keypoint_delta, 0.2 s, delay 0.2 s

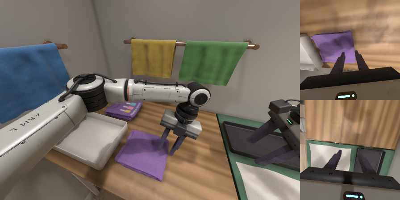R 371 345 188, -5 99 11, 34 -9 94, 69. L 67 406 226, -28 95 -13, 92 23 -31, 40. Base. Head 10 35. Camera 1258, 0 57 82, 100 0 0

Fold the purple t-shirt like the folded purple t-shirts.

R500500500500500500500499500 L498506500504499498503501499 B500500500 E501500
